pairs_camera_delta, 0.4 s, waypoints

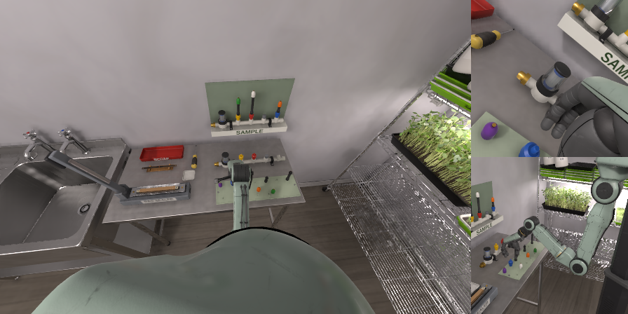R -11 113 853, 0 63 78, -10 -77 63, 43, tips 19 25 148, 31 87 150, 8 87 150, -13 48 80. Base. Head 25 51. Camera 818, 0 -63 -78

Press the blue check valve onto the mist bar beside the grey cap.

position x=-1 y=+4 z=+6 rotation rx=+0.2 ry=-0.2 rz=+0.1 grip=-1 thumb thumb_x=+0 thumb_y=+1 thumb_z=+0 index index_x=+0 index_y=-1 index_z=+0 middle middle_x=+0 middle_y=-1 middle_z=+0 ring ring_x=+0 ring_y=+0 ring_z=+0 | base forward=+0 left=+0 turn_left=+0.0 | head pan=-0.1 tilt=+0.0
